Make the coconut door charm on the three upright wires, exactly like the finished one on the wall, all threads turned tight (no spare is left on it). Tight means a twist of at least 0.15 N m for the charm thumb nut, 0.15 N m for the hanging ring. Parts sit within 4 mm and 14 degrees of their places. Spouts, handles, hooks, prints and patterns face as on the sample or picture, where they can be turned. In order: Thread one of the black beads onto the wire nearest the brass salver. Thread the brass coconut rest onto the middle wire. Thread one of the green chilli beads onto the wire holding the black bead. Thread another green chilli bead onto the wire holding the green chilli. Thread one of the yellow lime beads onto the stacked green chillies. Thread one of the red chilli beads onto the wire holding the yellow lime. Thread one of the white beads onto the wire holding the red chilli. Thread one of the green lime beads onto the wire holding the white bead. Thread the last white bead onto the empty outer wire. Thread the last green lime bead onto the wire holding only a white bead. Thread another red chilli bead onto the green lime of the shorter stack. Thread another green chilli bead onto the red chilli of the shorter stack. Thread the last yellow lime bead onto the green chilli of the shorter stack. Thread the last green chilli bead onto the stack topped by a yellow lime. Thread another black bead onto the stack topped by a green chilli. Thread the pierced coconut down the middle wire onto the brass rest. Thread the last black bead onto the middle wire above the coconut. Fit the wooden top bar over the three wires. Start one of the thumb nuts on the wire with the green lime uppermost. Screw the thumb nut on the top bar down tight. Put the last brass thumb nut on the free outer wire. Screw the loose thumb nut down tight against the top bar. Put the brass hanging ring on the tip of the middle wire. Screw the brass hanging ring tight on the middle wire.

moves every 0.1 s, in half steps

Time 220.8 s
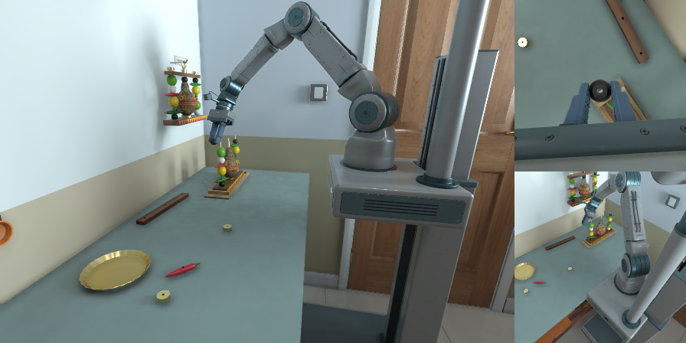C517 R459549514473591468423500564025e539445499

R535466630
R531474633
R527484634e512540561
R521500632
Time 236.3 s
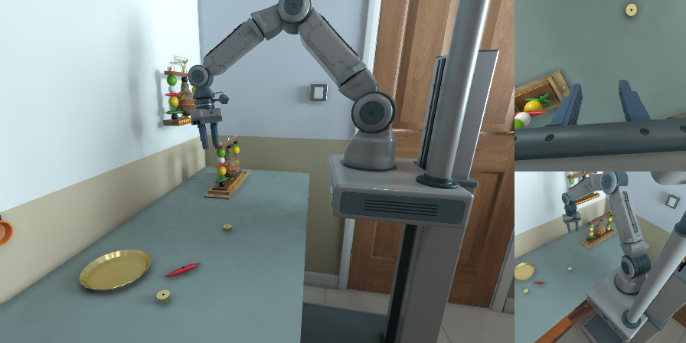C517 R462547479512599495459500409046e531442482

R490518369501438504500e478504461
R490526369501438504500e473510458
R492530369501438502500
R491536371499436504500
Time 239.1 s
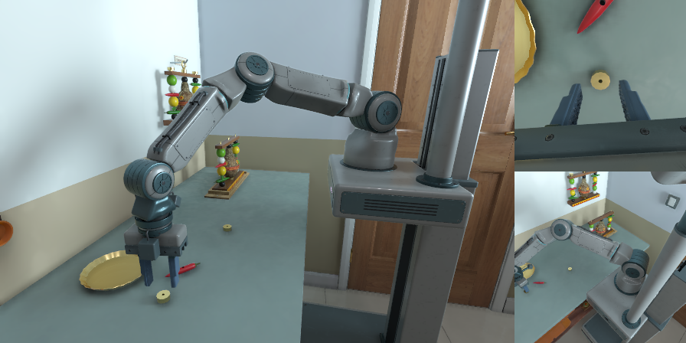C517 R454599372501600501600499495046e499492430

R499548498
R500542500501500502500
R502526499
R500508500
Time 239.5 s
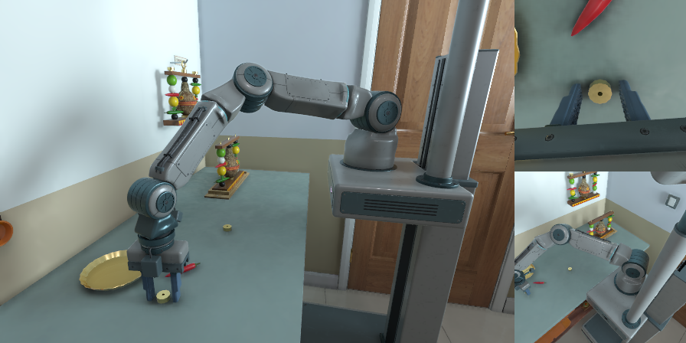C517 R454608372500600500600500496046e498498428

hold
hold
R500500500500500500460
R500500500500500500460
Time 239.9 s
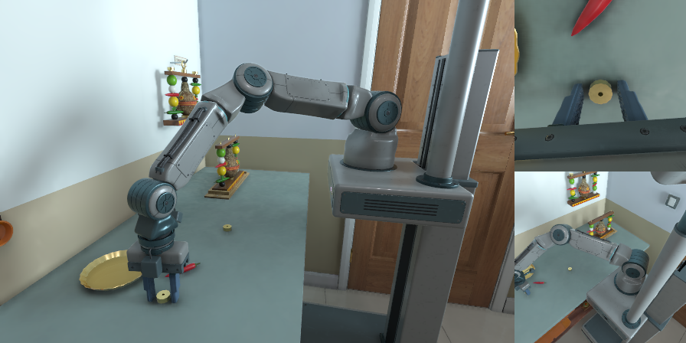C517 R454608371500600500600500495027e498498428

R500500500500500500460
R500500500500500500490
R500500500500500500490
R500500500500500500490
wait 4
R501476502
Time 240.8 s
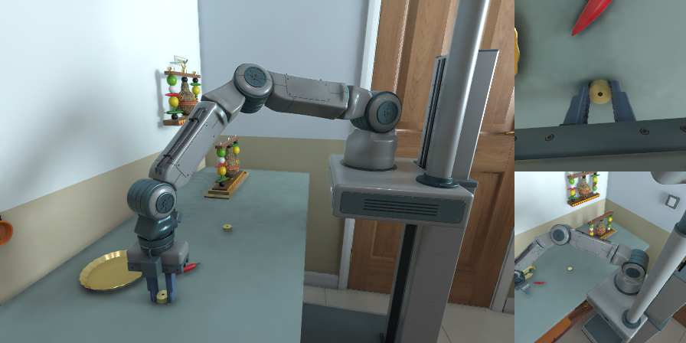C517 R454608372500600501600500495025e498498428

R502448508
R502424535500496500500e501440544
R503414566499490498500e502426570
R505414593499488498500
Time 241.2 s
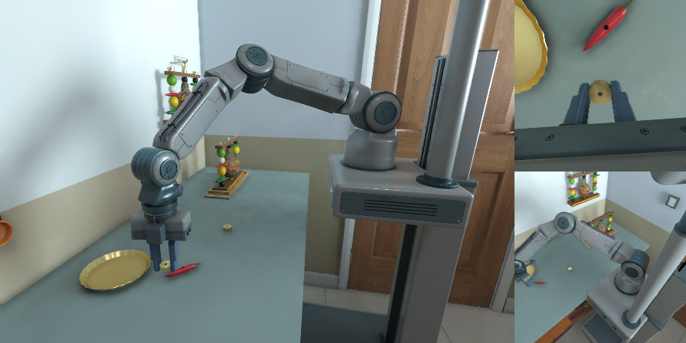C517 R455592381500600500600500500025e499486437

R507418607500486500500
R508422610500486500500
R508424610499486498500
R508426612501486498500
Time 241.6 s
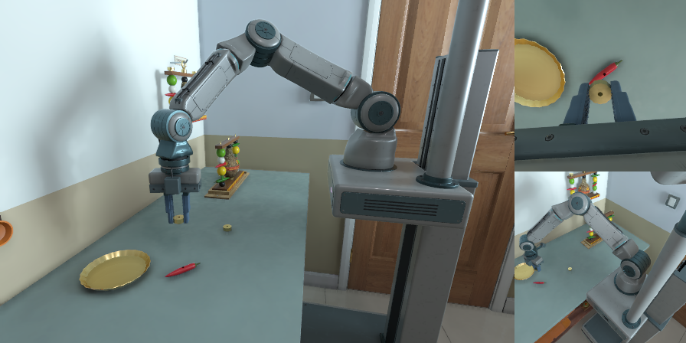C517 R456575404500600500599500510025e504468456

R507430615502486499500e540444592
R506434617500484500500e545450593
R507440621499484498500e549454588
R508446623499486498500e553460580
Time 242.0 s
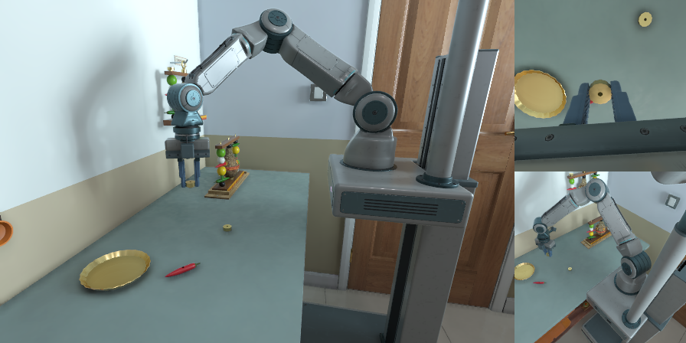C517 R458561430500600500598500522025e514456475

R508450623500486500500e555466578
R509454627502486499500e555472573
R509458627502486499500
R509466627500486500500
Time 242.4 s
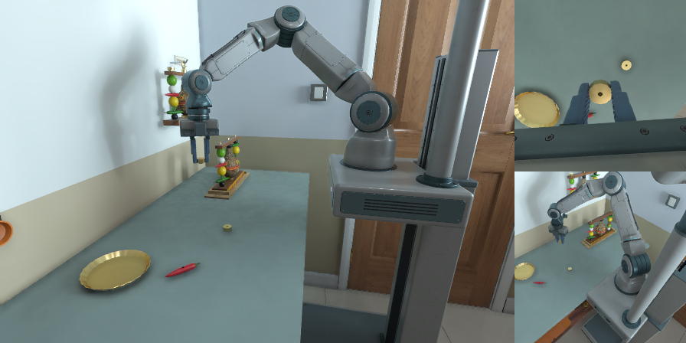C517 R459553454500600500595500531025e526450491

R507470629500486500500
R508472631500486500500
R508476633500486500500
R508482633500486500500e543512560
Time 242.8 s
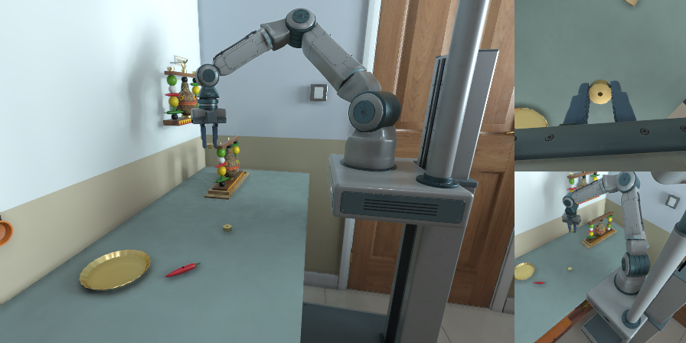C517 R461547482500600500591500540025e538448504

R508488633500484500500e536520558
R508494633502484499500e533524553
R508496631502486499500
R507502627500486500500
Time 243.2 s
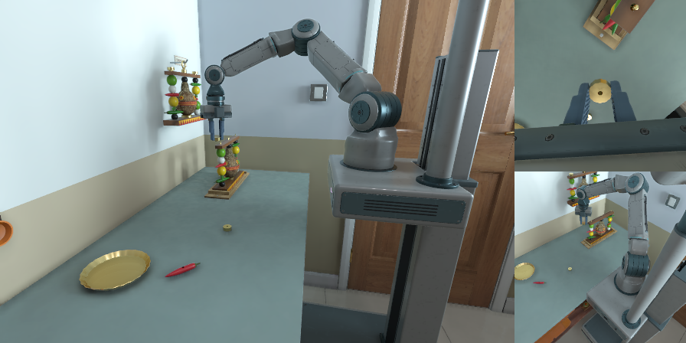C517 R463545510500600500586500550025e545453515

R507508621500488500500
R507510594502490499500
R504508563502492499500
R502506529
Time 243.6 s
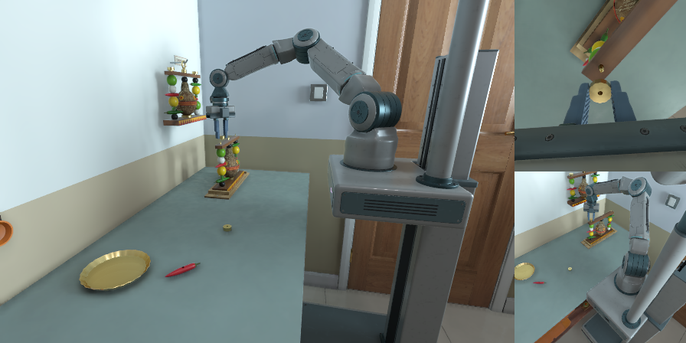C517 R465547532500600500582500557025e548459522

R500502508
hold
hold
hold
hold
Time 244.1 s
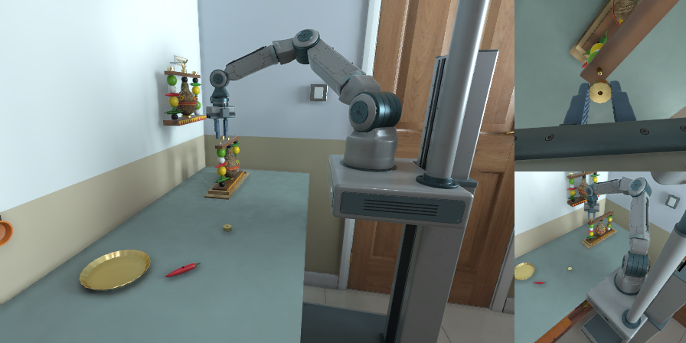C517 R465547532500600500582500557025e548460523

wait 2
R495508510
R489516518
R490514516
hold
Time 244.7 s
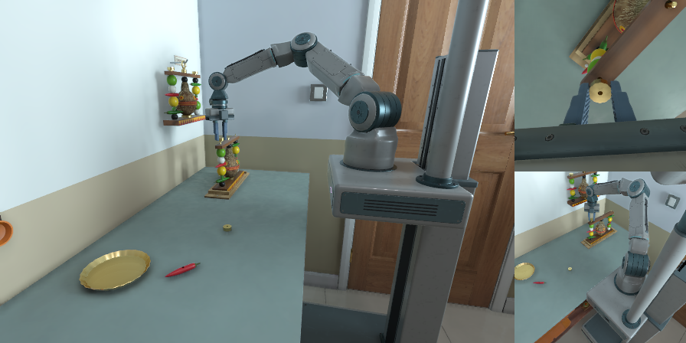C517 R463549535500600500582500557025e546462524

R500498500
hold
hold
R500504500
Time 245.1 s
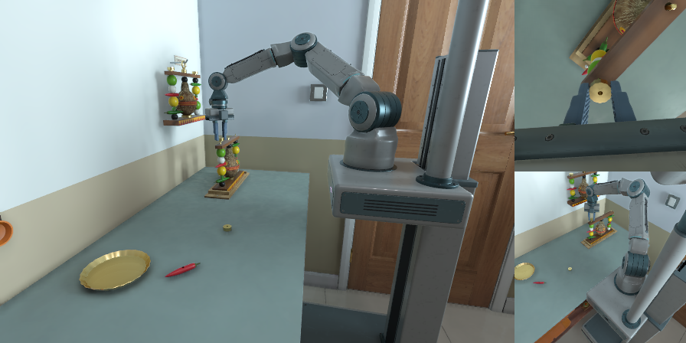C517 R463549535500600500582500557025e546462524

R500508500
R500510500
R500510500
R499512498
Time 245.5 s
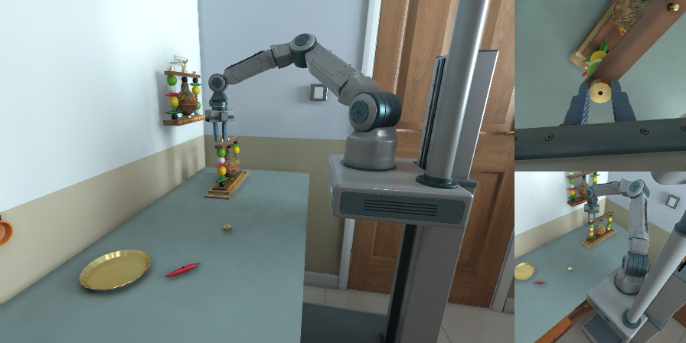C517 R463551535500600500582500557025e546463524

R499512498
R499512498
R500500500
hold
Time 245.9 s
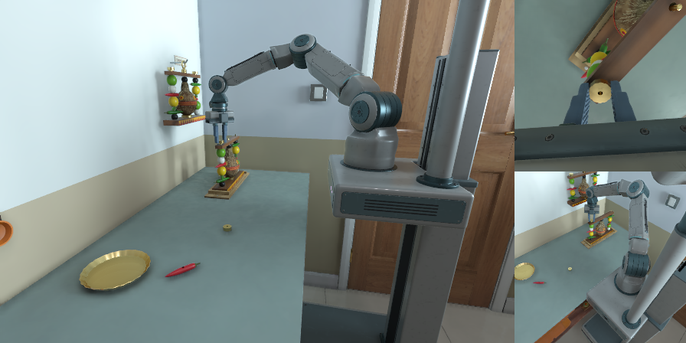C517 R463552535500600500582500557025e545463524

hold
hold
hold
hold
R500500500500550500500
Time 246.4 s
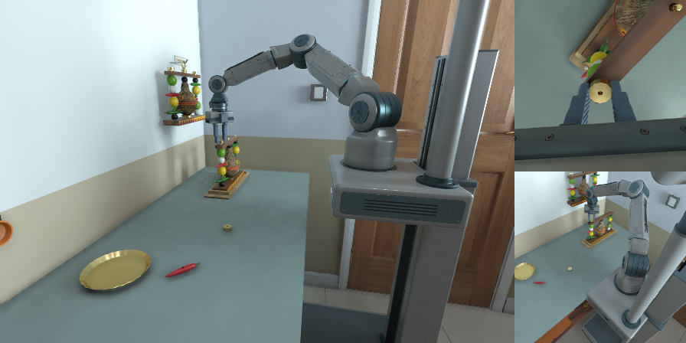C517 R463552535500600500582500557025e545463524

R499500498500600500500
R499500498500618500500
R499500498500618500500
R499500498500618500500e488482474
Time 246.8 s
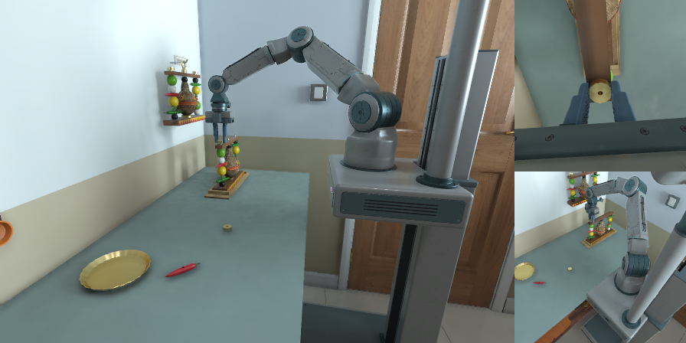C517 R463552535500600500596500471025e542459518

R500500500500620500500
R500500500500620500500
R500500500500620500500
R500500500501620502500
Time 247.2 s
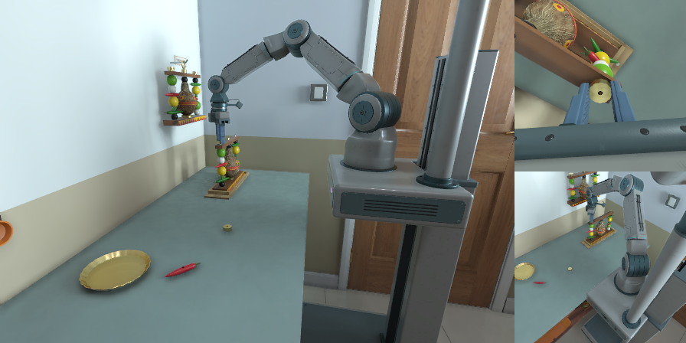C517 R463552535500600500538500407025e539455512

R500500500500620500500
R500500500500618500500e486488473
R500500500502618499500
R500500500500620500500
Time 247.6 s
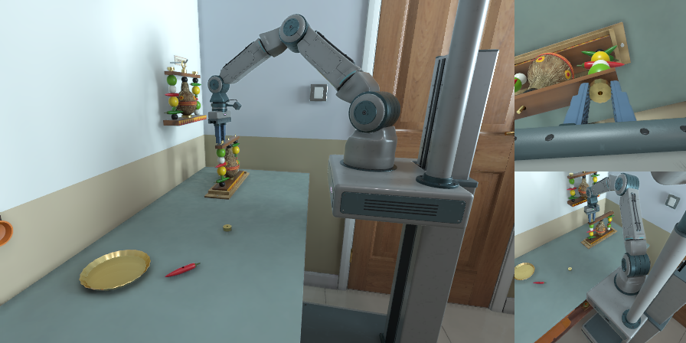C517 R463552535500600500463500407025e535452506

R500500500502620499500
R500500500502620499500
R500500500500618500500e484496475
R500500500500618500500
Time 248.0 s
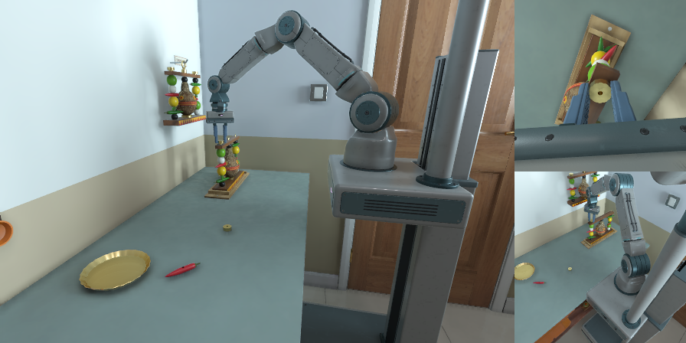C517 R463552535500600500402500481025e531451499

R500500500500620500500
R500500500500620500500
R500500500500620500500
R500500500500620500500
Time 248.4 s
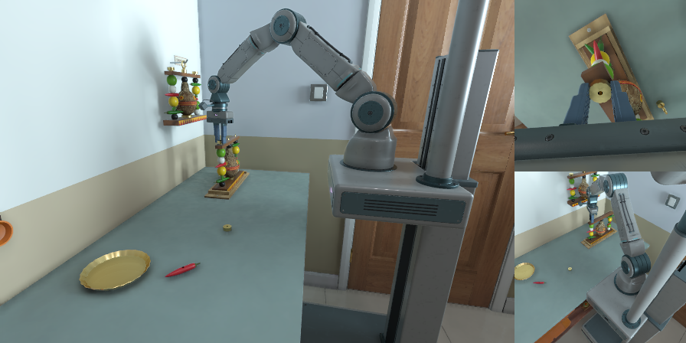C517 R463552535500600500423501564025e527450493

R500500500500618500500e484502475
R500500500500618500500
R502500499500620500500
R502500499500620500500
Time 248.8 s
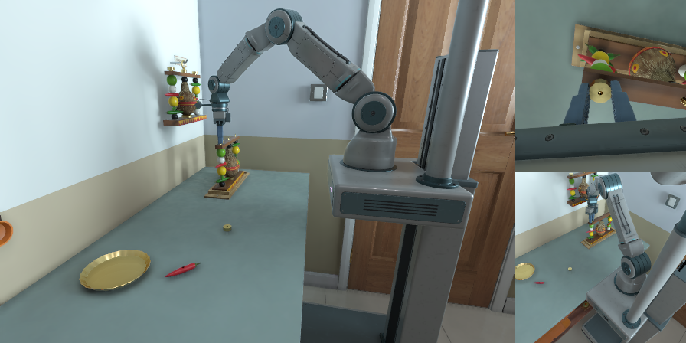C517 R463552535500600500490500600025e523451487

R502500499500612500500
R500500500500570500500
R500500500500526500500
hold
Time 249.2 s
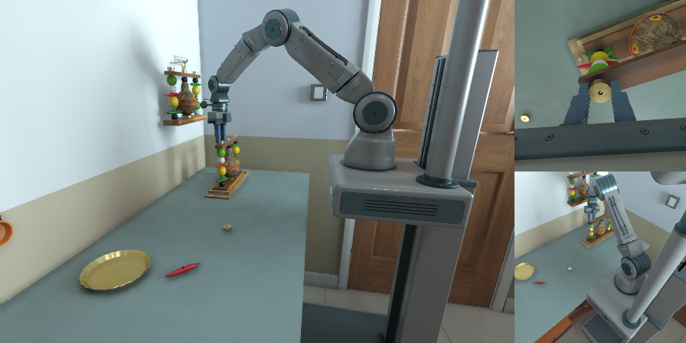C517 R463552535500600500543500590025e521452483

hold
R500500500500500500511
R500502500500492500500
R500502500500450500500
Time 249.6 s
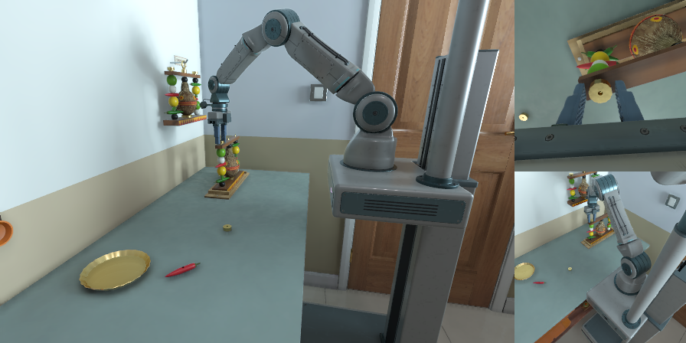C517 R463553535500600500537500593036e521452483

R500500500500404500500
R501498502500382500500e523492535
R500500500500380500500
R500500500500380500500
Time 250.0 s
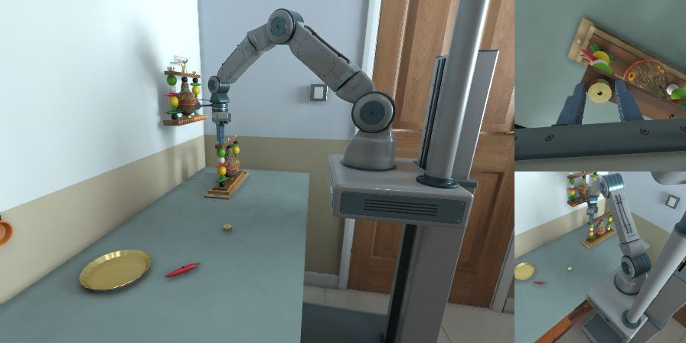C517 R463553535500600500464500593036e525451489

R499500498500378500500
R500500500500378500500
R501500502500380500500
R500500500500380500500
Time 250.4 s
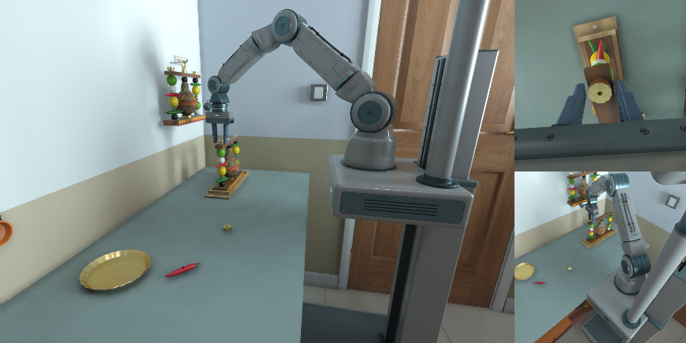C517 R463553535500600500405500530036e528450495

R500500500500380500500e521504535
R500500500499380498500
R501500502499378498500
R500500500500378500500
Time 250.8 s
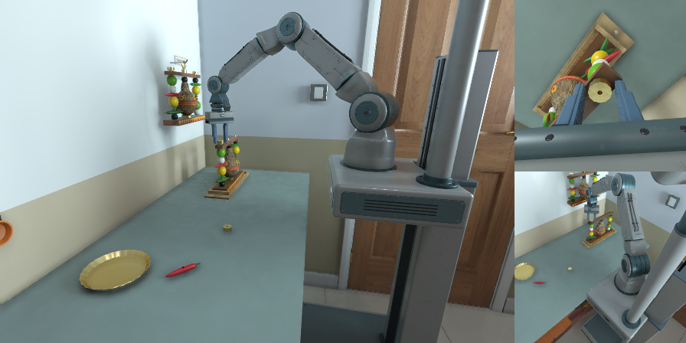C517 R463553535501600500424501435036e532451502

R501500498498380501500
R502500499500380500500
R500500500500380500500e521512535
R500500500500380500500
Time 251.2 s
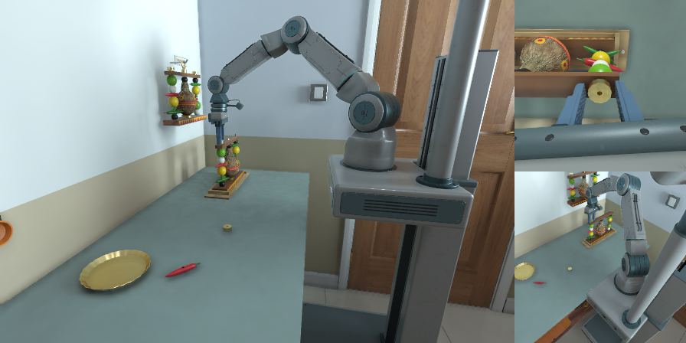C517 R463552535500600500503500400036e537453508

R500500500500380500500
R500500500500378500500
R499500498500378500500
R500500500500380500500
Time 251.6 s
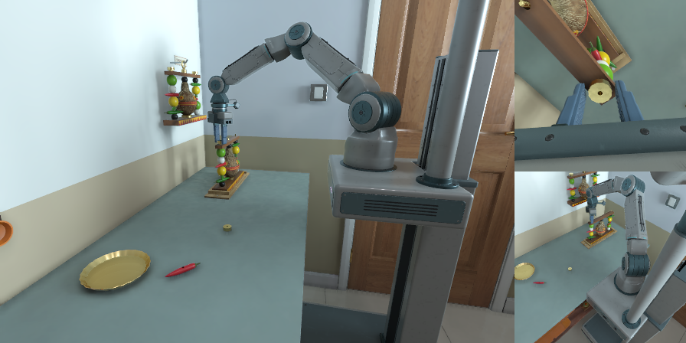C517 R463552535500600500580500440036e540456515

R500500500500380500500e517522535
R500500500500378500500
R501500502500378500500
R500500500500380500500
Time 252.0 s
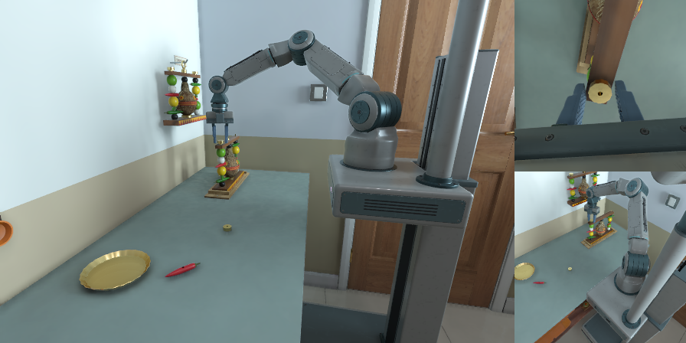C517 R463552535500600500597500525036e544461521

R499500498500380500500
R500500500500380500500e512528528
R500500500500388500500
R500500500500428500500
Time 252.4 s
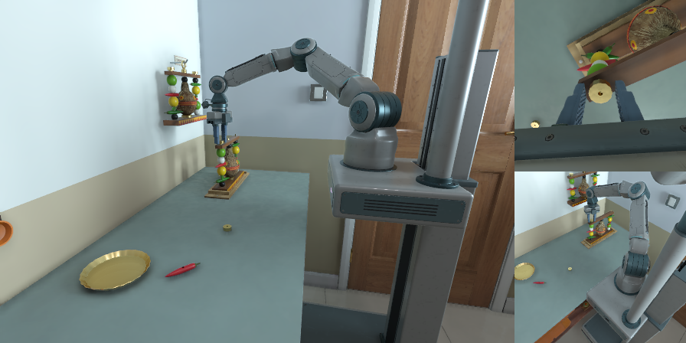C517 R463552535500600500547500588036e546466527

hold
R499500498500496500500
hold
R500500500500500500464
hold
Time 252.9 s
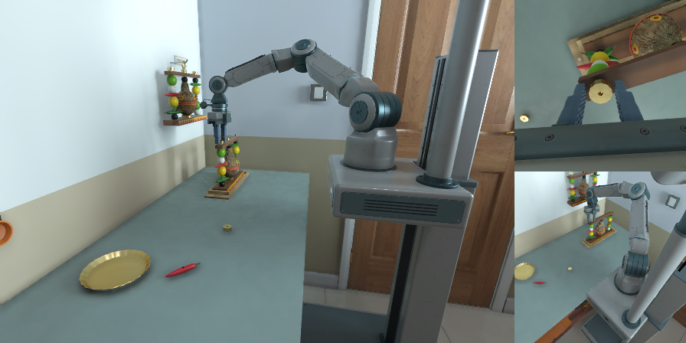C517 R463552535500600500542500591036e547467527

hold
hold
R500500500500510500500
R500500500500550500500
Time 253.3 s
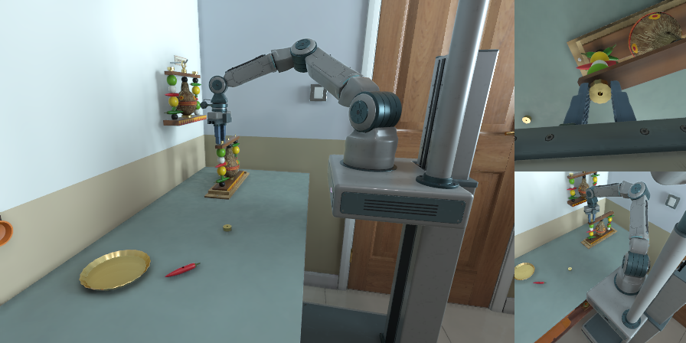C517 R463552535500600500549500587025e547467527

R500500500500594500500e493482483
R500500500500616500500
R500500500500620500500
R500500500500622500500
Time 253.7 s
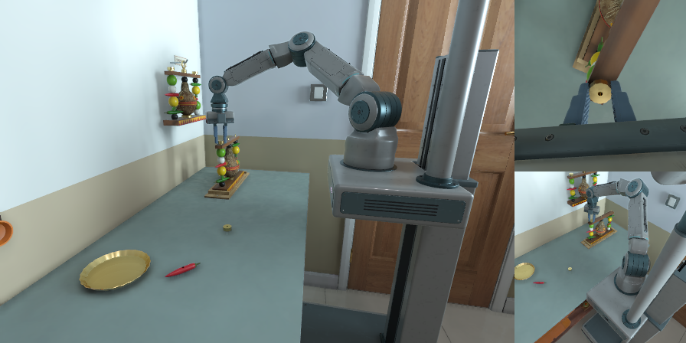C517 R463552535500600500598500522025e544462522

R500500500500622500500
R500500500500622500500e488480474
R500500500500620500500
R500500500500620500500
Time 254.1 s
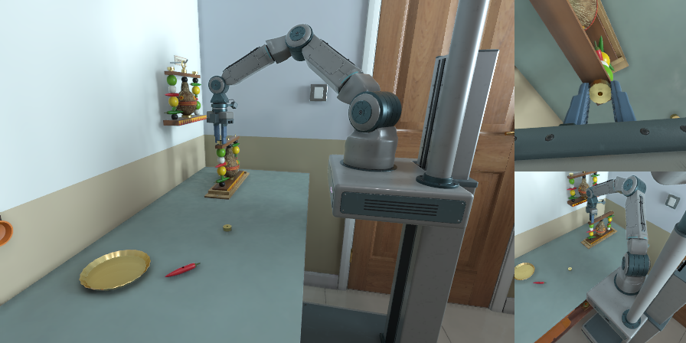C517 R463552535500600500578500437025e541457517

R500500500502622499500
R500500500502622499500
R500500500500620500500e483488472
R500500500500620500500
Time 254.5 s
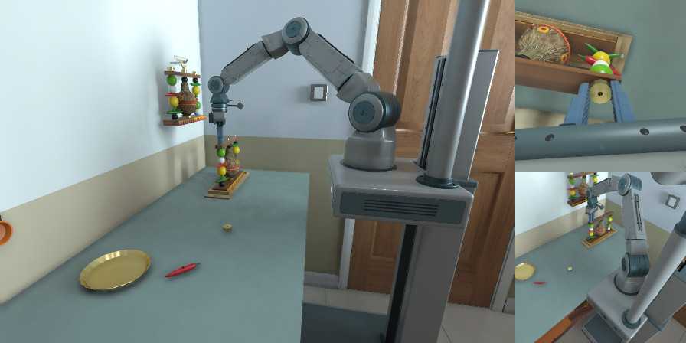C517 R463553535500600500499500400025e537454510

R500500500500622500500
R500500500500622500500
R500500500500620500500e484494474
R500500500500620500500
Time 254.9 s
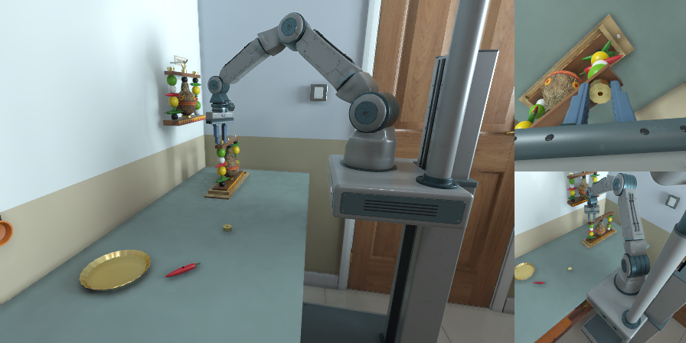C517 R463553535500600500429500430025e534452503

R500500500500622500500
R500500500500622500500
R500500500500620500500
R500500500500620500500
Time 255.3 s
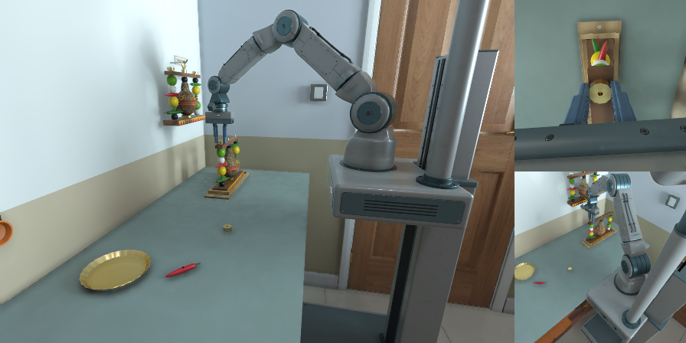C517 R463553535500600500403500523025e529451496

R500500500500620500500e482500474
R500500500500622500500
R500500500500622500500
R500500500500620500500
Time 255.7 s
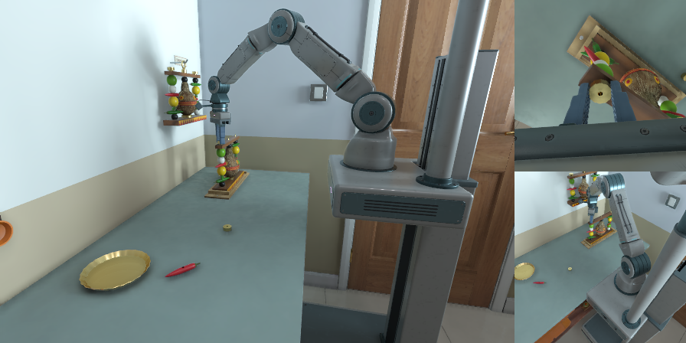C517 R463553535500600500458500591025e525451490

R500500500500620500500
R500500500500620500500
R500500500499612498500e483506478
R500500500500572500500
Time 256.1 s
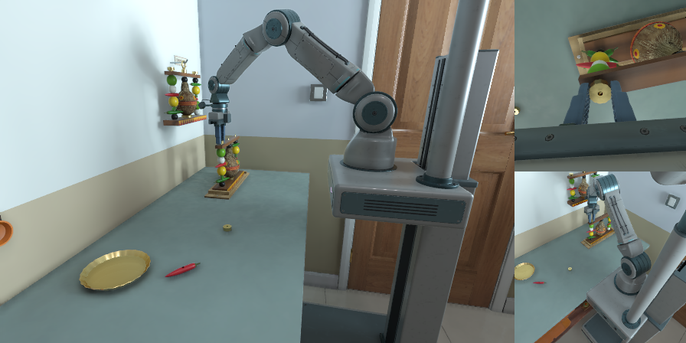C517 R463553535500600500531500595025e521452484

R502500499500528500500
hold
hold
R500500500500498500511
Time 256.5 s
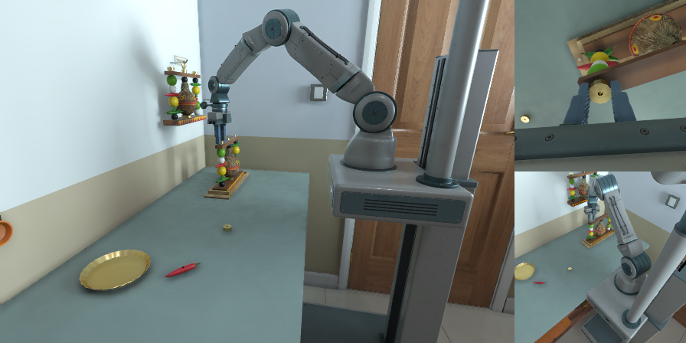C517 R463553535500600500543500590025e521452483

hold
R500500500500492500500
R500500500500450500500
R500498500500406500500
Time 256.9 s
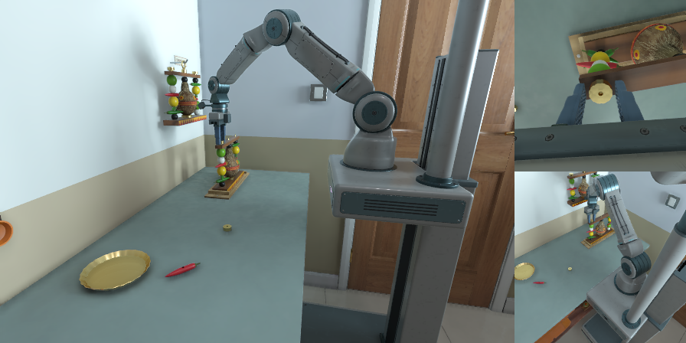C517 R463553535500600500528500596036e521452484

R501498502500384500500
R500500500500380500500
R500500500500378500500
R500500500500378500500
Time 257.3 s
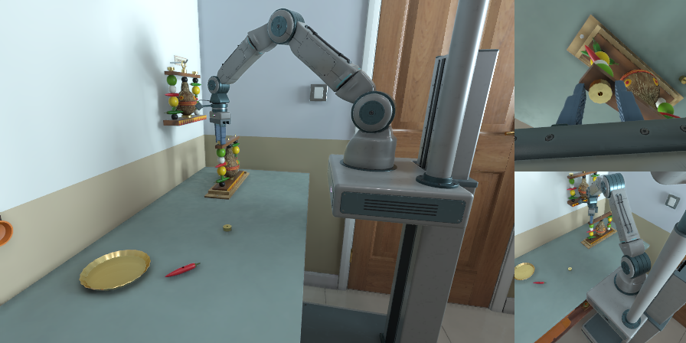C517 R463553535500600500435500576036e525451490

R500500500500380500500e523500535
R500500500500380500500
R501500502500378500500
R500500500500378500500
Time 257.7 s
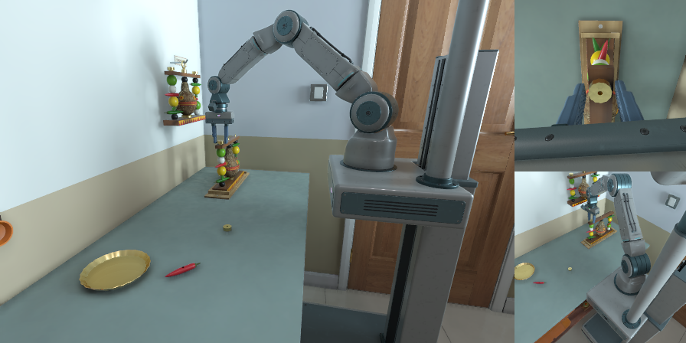C517 R463553535500600500400500497036e530451497

R500500500499380498500
R500500500499380498500
R500500500500380500500
R502500499500380500500e523506535
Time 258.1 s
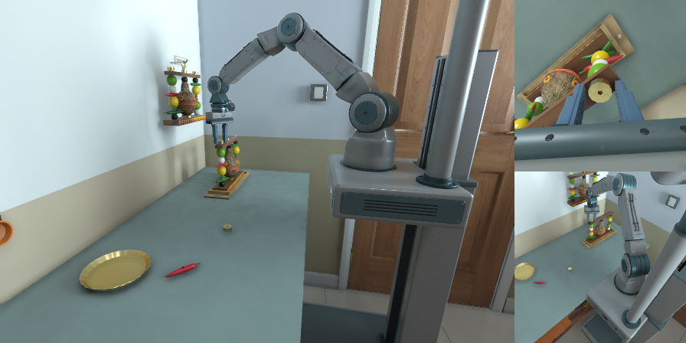C517 R463553535500600500440501420036e533452503

R502500499500378500500
R500500500500378500500
R499500498500380500500
R500500500499380498500
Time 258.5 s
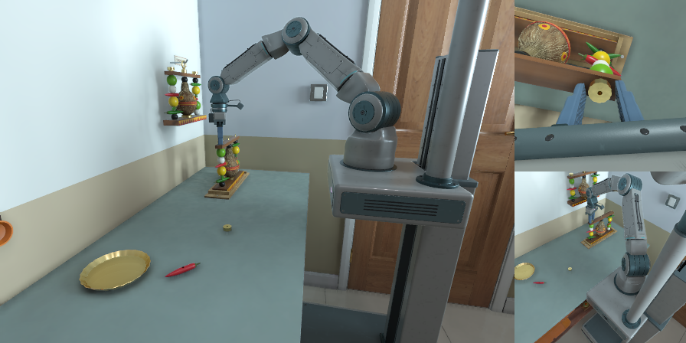C517 R463553535500600500525500403036e538454510

R501500502499380498500
R500500500500380500500e519520536
R499500498500378500500
R500500500500378500500
